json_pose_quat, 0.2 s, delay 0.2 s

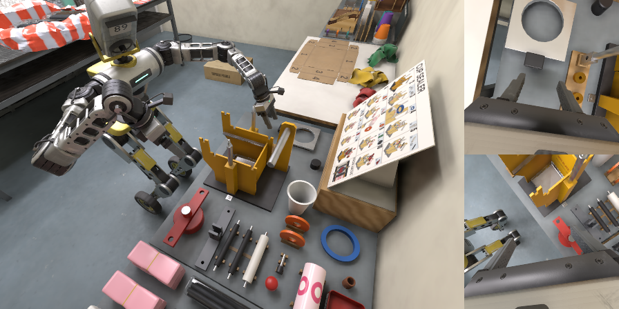R 466 -243 283, 15 34 -93, 92 -40 0, 110. L 624 224 70, 43 1 -90, 3 -100 1, 64. Base. Camera 877 -560 749, -35 57 -74, 87 48 -5
{"right": {"position": [0.466, -0.243, 0.283], "rotation": [0.105, -0.820, -0.540, -0.158], "gripper": 0.110}, "left": {"position": [0.624, 0.224, 0.070], "rotation": [0.001, -0.976, -0.017, -0.218], "gripper": 0.064}, "base": [0.000, 0.000, 0.000]}

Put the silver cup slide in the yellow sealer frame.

{"right": {"position": [0.466, -0.244, 0.282]}, "left": {"position": [0.649, 0.247, 0.065], "rotation": [0.005, -0.976, -0.016, -0.217]}}
